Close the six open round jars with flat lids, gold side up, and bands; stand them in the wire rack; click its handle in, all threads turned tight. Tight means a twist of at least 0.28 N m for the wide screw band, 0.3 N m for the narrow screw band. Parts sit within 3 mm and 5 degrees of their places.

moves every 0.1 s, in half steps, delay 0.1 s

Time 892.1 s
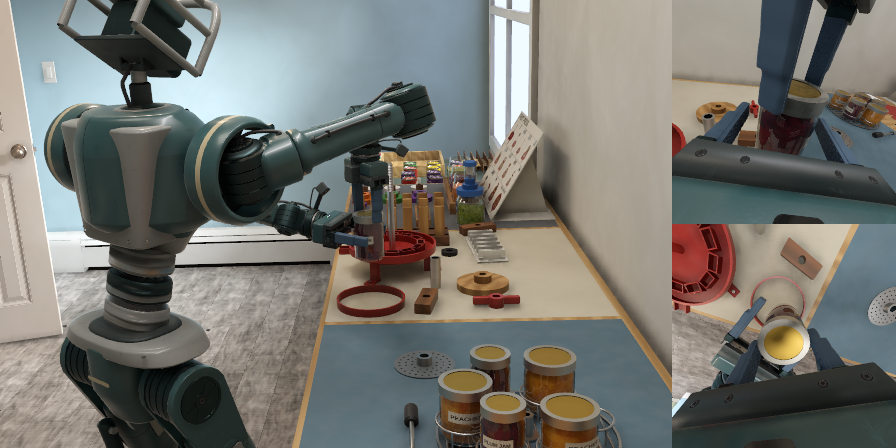C516 R512624676500600500550500413065e529554605 L516633676590509458458500409092e395608712

R513494494
R529492485
R552490472500502500500
R569486461500504500500
R579480445500508500500
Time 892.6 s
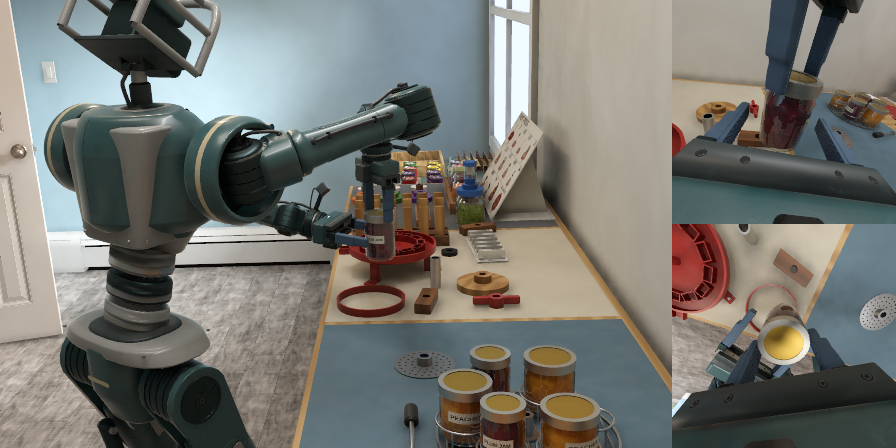C516 R520623672500600500549500413065e531554601 L516633676590509458458500409092e395609712

R579470433500510500500e517490423
R577464421500516500500e513488415
R573462413500520500500e509492408
R571466408500524500500e506500406
R568468405500528500500e500504409
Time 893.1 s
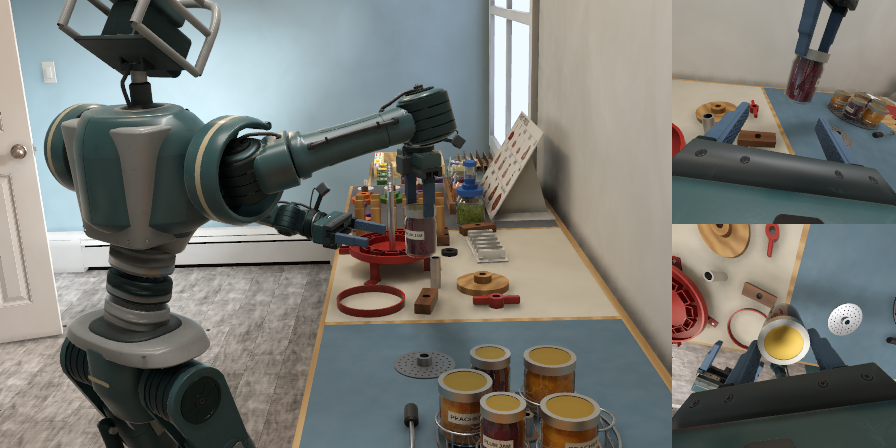C516 R540615652500600500537500407065e535553580 L516633676590509458458500409092e395609712

R564474402500532500500e495508411
R563478399500536500500e492514414
R559484398500540500500e488520415
R556488395500542500500e484522420
R553492392498546499500e480522425
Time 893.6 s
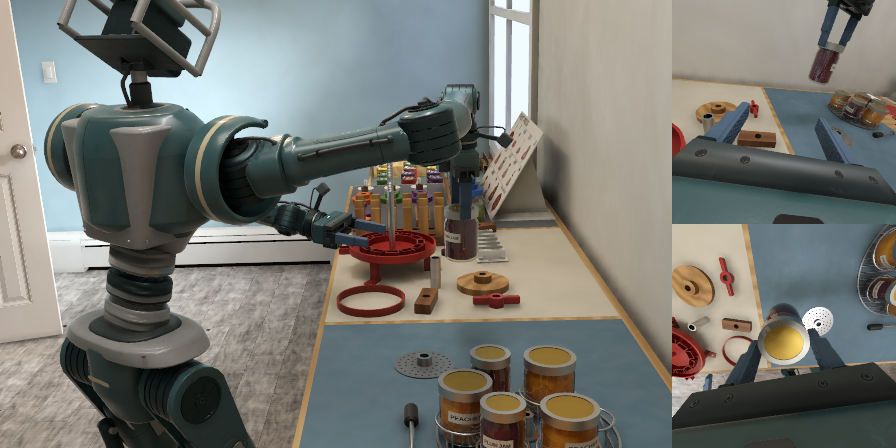C516 R557610625500600501505501400065e533556556 L516633676590509458458500409092e395608712

R553494392498548499500
R551496393500548500500
R551498393500550500500
R551498393500550500500
R551498391500550500500
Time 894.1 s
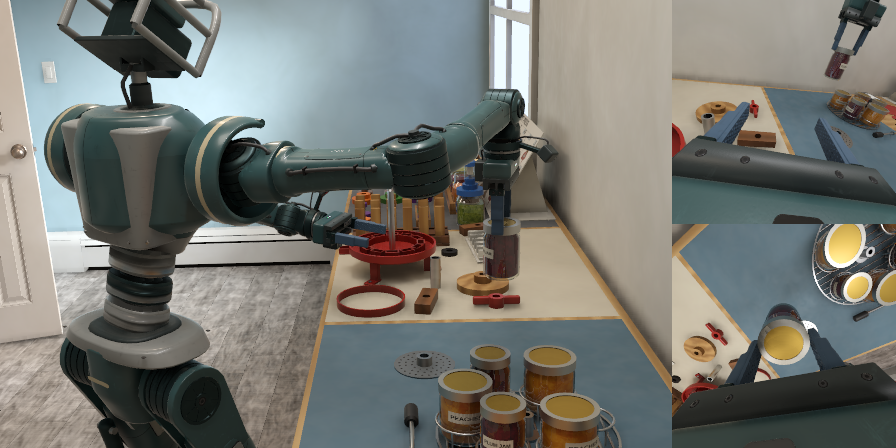C516 R571609596500600500461500408065e527564538 L516633676590509458458500409092e395609712

R551496391500550500500
R551496393500550500500
R551496393500548500500
R551498393498548499500
R551502393498550499500
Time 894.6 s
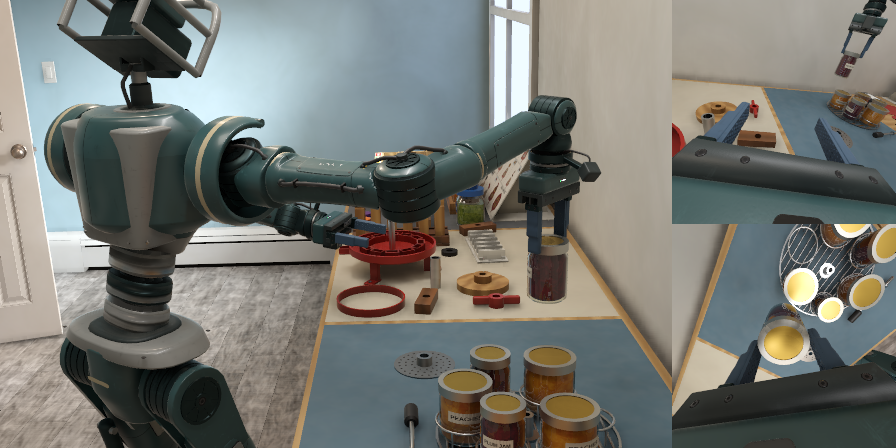C516 R584609567500600501424500435065e522570529 L516633676590509458458500409092e395609712

R548508394500552500500
R541526396500554500500
R530546403498556499500
R514572418498554499500
R500590441499548497500
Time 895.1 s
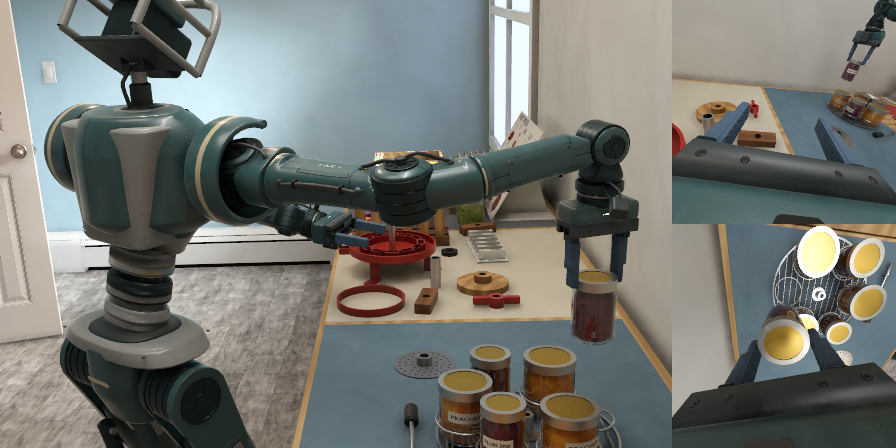C516 R594617539500600500402500479065e521571528 L516633676590509458458500409092e395609712

R487594464498538499500
R479582482500528500500e481520481
R481558493500516500500e486520486
R487534500500508500500
R496512501500504500500
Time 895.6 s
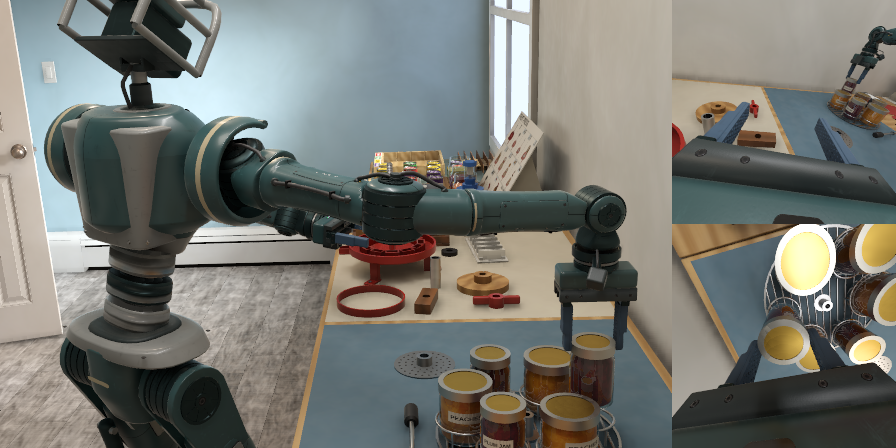C516 R591639532500600500400500506065e517576523 L516633676590509458458500409092e395609712

hold
hold
R499496502
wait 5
R499496502
hold
hold
hold
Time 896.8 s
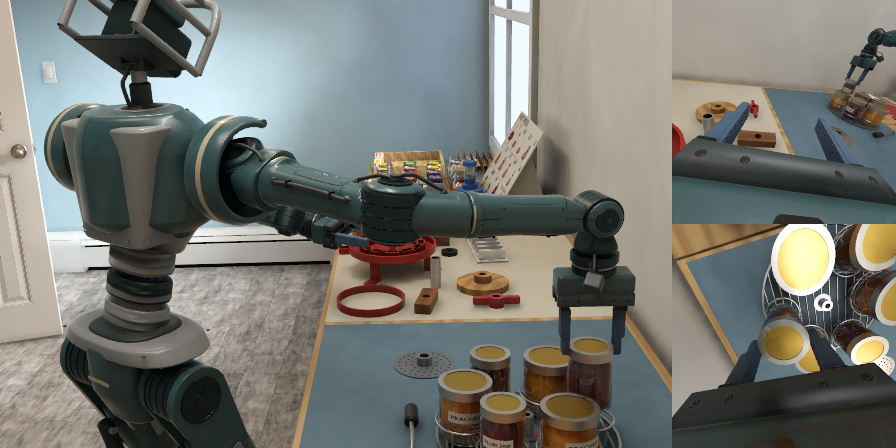C516 R590640532500600500400500507065e516576522 L516633676590509458458500409092e395609712

R500500500
R500506500
R501516498
R501524498499500502500
R501530498
R502532501498500499500
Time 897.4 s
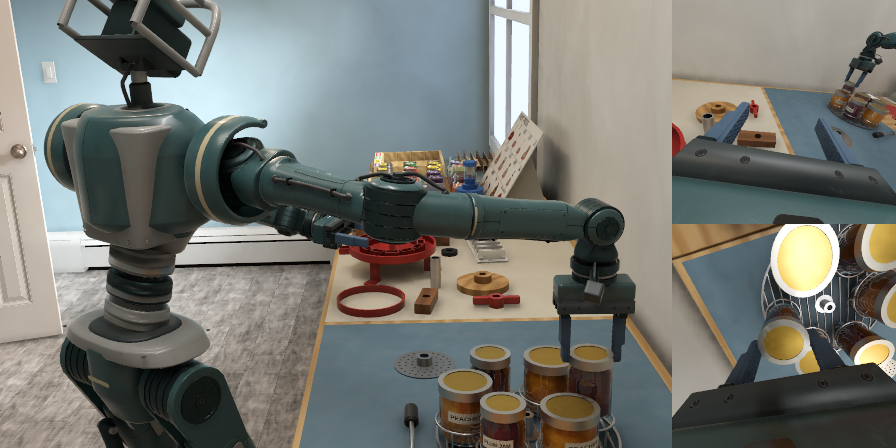C516 R590644532499600500400499507065e517576523 L516633676590509458458500409092e395609712

R500528500
R500522500
R500514500
R499508502
R499504502
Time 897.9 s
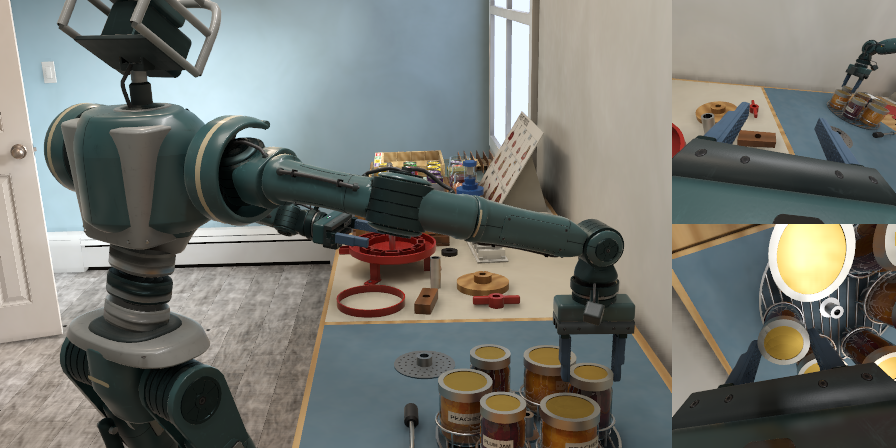C516 R591651532500600499400500507065e519575525 L516633676590509458458500409092e395609712

R500502500
hold
hold
R500502500500500500511
hold
